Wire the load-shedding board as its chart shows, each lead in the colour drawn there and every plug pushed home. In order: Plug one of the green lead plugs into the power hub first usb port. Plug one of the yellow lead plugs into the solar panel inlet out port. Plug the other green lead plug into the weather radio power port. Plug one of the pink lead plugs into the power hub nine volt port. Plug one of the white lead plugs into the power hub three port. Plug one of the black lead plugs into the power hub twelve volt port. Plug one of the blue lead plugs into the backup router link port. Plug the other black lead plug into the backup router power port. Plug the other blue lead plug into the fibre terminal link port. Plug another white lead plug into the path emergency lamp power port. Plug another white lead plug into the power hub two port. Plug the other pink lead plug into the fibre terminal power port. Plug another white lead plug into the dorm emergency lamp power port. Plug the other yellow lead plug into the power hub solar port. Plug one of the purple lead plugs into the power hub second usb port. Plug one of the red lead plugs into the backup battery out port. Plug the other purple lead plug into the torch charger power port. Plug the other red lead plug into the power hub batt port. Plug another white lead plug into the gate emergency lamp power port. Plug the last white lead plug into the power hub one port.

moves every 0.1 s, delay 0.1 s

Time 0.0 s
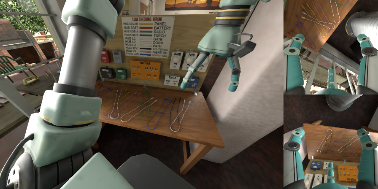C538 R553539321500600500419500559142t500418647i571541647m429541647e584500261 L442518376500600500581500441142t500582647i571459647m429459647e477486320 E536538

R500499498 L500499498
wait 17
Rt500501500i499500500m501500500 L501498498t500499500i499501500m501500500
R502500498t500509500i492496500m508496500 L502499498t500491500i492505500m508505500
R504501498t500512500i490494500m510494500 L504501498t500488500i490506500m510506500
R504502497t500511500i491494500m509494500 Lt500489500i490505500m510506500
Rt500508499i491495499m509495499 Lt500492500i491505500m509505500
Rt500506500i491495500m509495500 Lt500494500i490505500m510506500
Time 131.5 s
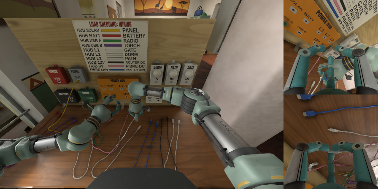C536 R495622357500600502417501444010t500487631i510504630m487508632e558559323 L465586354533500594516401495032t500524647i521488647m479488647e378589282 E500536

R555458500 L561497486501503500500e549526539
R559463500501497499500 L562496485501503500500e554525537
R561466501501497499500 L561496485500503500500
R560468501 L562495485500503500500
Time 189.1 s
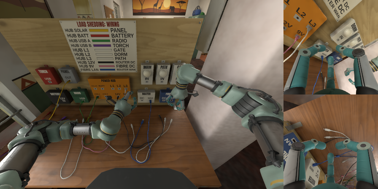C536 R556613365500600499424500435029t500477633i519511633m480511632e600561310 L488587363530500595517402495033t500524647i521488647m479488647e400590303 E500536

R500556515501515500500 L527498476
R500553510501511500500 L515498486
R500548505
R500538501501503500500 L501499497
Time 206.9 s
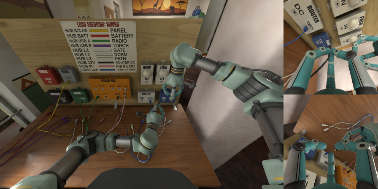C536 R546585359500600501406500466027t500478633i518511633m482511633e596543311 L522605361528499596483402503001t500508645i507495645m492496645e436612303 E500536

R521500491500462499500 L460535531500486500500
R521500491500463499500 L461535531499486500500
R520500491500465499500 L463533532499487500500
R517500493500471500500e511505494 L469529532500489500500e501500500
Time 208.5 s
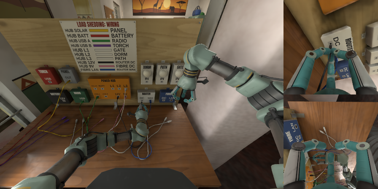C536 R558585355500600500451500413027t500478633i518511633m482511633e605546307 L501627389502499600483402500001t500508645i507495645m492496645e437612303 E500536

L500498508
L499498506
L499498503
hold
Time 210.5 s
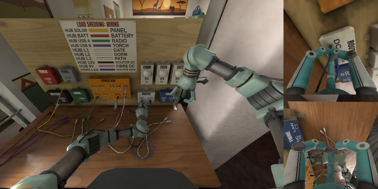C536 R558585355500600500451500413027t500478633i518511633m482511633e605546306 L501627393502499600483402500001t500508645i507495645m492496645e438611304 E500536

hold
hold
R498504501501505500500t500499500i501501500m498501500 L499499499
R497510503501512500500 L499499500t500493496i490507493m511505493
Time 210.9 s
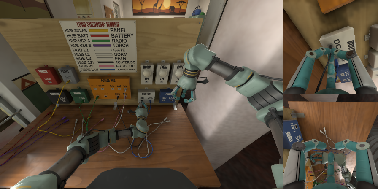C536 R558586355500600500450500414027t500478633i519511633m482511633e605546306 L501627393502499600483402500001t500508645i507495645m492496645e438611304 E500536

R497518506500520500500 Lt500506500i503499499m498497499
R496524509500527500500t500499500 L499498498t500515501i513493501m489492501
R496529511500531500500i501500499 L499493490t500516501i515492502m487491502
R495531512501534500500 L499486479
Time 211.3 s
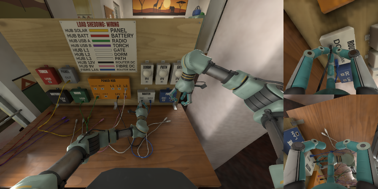C536 R557594358500600500427500431030t500477633i519511633m480512633e604550308 L501627393502499600483402500022t500520646i516491645m484491646e438611304 E500536

R495532512501535500500 L499475467500501501500t500504500i505497501m495497501
R495532512501536500500 L498465459500502502500e478501496
R495533511500536500500 L495455455501505506500t500499500e470493499
R495533512500536500500 L492450455502509511500
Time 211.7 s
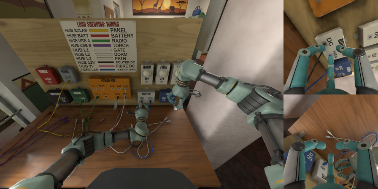C536 R556604362500600500407500462030t500477633i520511632m480512633e602553309 L501619383504500600484401500033t500525646i521488646m479488647e433612302 E500536

R495533512501536500500 L489446456503512515500
R495535512501536500500 L488445457503513517500
R495540512501536500500 L488447459503513517500
R496545512501534500500 L489450462503513516500
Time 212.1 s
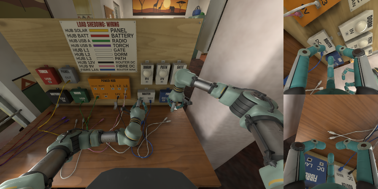C536 R554618367500600500401500510031t500477633i520511632m480512633e598560312 L497599366519499598503400499032t500524646i521488646m479488647e417604304 E500536

R498549509501525500500 L491459470503511513500
R498549505501516500500 L494469477502508510500e479472506
R499542501 L497481486501505506500
R500532500
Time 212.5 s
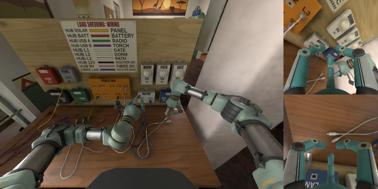C536 R554633370501600500406501533031t500477633i520511632m480512633e595567313 L495588358529500596516401495032t500524646i521488646m479488647e410596305 E500536

R500518499 L499496497
hold
hold
hold
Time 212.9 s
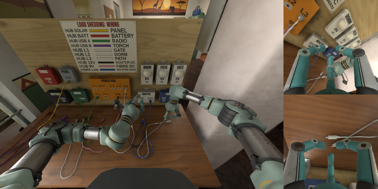C536 R554640370501600501406500534031t500477633i520511632m480512633e594572312 L495587357530500595517402495032t500524646i521488646m479488647e408594305 E500536

hold
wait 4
R505506495500499500500
R509515491500497501500
R511524489499497501500
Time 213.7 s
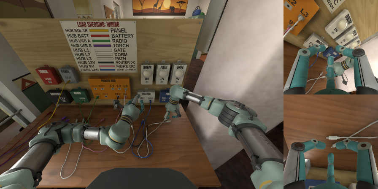C536 R555641370501600501406500533031t500477633i520511632m480512633e595572312 L495587357530500595517402495032t500524646i521488646m479488647e408594305 E500536

R510527490499497501500
R507524493500498500500
R502519495
R496511497
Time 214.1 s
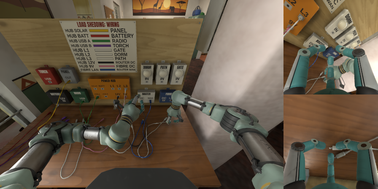C536 R558650367500600500405500530031t500477633i520511632m480512633e597578309 L495587357530500595517402495032t500524646i521488646m479488647e408594305 E500536

R492505497
R491501497
R491502496
hold
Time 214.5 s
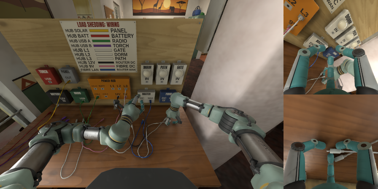C536 R556652366500600500405500530030t500477633i520511632m480511633e596580309 L495587357530500595517402495032t500524646i521488646m479488647e408594305 E500536

hold
Rm500501500
R498501498t500504500i497498500m504499500
Rt500505500i496498500m504498500
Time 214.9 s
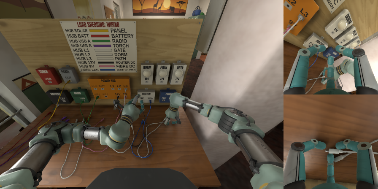C536 R555652366500600500405500530029t500478632i520511632m481511632e596580310 L495587357530500595517402495032t500524646i521488646m479488647e408594306 E500536

hold
Rt500503501i496498501m504498501
Rt500503501i496498501m504498501
R500501498
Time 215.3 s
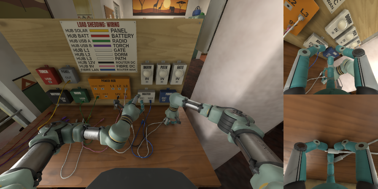C536 R554652366500600500405500530018t500483632i515508632m485508632e596580310 L495587357530500595517402495032t500524646i521488646m479488647e408594306 E500536

Rt500504500i496498500m504498500
Rt500504500i500501500m500501500
Rt500500499i498500499m502499499
Rt500501498i495498497m505497497
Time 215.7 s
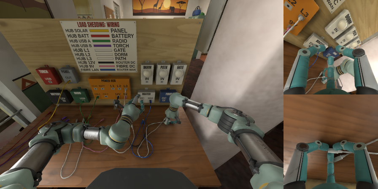C536 R554652366500600500405500530014t500486632i514507632m486508633e596580310 L495587357530500595517402495032t500524646i521488646m479488647e408594306 E500536

Rt500503497i492495495m509495495
Rt500505497i491495494m510495494
Ri493497496
Ri495501498
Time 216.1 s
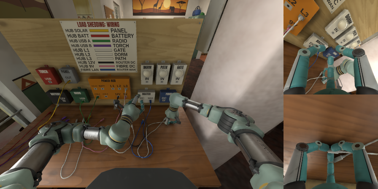C536 R554653366500600500405500530010t500487631i510503630m487507631e596580310 L495587357530500595517402495032t500524646i521488646m479488647e408594305 E500536

Rm508495495
hold
hold
R500494498
R500487498
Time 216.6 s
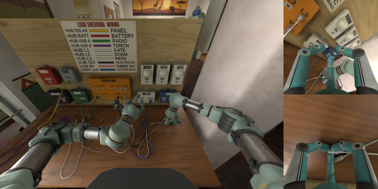C536 R554653366500600500405500530010t500487631i510504630m487507631e596580310 L495587357530500595517402495032t500524646i521488646m479488647e408594305 E500536

R500476498i495502498m509494494
R500466497
R500458487500499499500
R500456473500498499500
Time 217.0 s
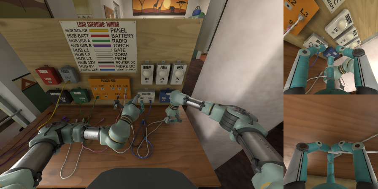C536 R554645365500600500405500530010t500487631i510504630m487507632e598574310 L495587357530500595517402495032t500524646i521488646m479488647e408594305 E500536

R500465455500497498500
R500478441500496498500
R499491433500495497500
R499501430500495497500
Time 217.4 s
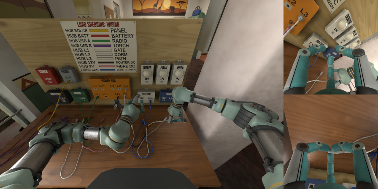C536 R554634353502600501404501527010t500487631i510504630m487507632e606568306 L495587357530500595517402495032t500524646i521488646m479488647e408594305 E500536

R498509433500496497500i495502499m509493493
R499518438500496497500
R499527453e509521488
R499533470
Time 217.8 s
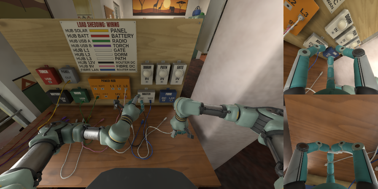C536 R554638329506600503402505521010t500487631i510504630m487506632e615570299 L495587357530500595517402495032t500524646i521488646m479488647e408594306 E500536

R499533485
R499528494
R499521497500499500500
R499516498t500502498i497501499m507495495
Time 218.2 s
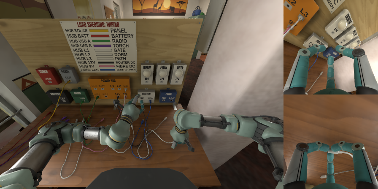C536 R554648324506600502402506521010t500487631i510504630m486506632e615576297 L495587357530500595517402495032t500524646i521488646m479488647e408594306 E500536

Rt500501500i499501500m503498499
R500503499t500499500i501500500m499500500
Rt500498500i502501500m498501500
Rt500496500i503502500m497502499
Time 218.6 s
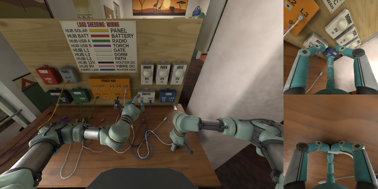C536 R554652323506600502402506520012t500487631i511504631m485507632e614579297 L495587357530500595517402495032t500524646i521488646m479488647e408594306 E500536

Rt500495500i504503500m497502499
Rt500491502i507505501m494504500
Ri507505502
R499499499t500496501m498502501
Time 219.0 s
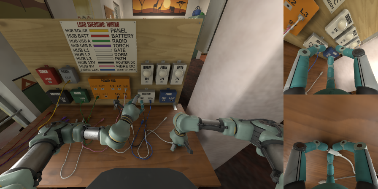C536 R554652323506600502402506520024t500479632i516508631m481510632e614579297 L495587357530500595517402495032t500524646i521488646m479488647e408594306 E500536

Ri504503502m500501501
R499498499
R499492499i503503501
R499483500i503503501m501501500
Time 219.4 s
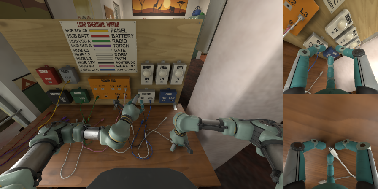C536 R554652324506600502402505520030t500477632i519510632m480511633e614579297 L495587357530500595517402495032t500524646i521488646m479488647e408594306 E500536

R498473503i501501501
R497468507
R497469508i499499500
R497474507
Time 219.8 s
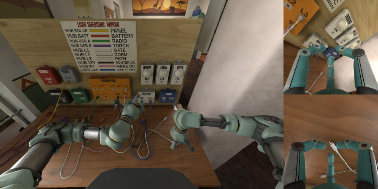C536 R553644325506600502402505520031t500477632i521512633m480512633e614573299 L495587357530500595517402495032t500524646i521488646m479488647e408594306 E500536

R498484504
hold
R499497500
hold
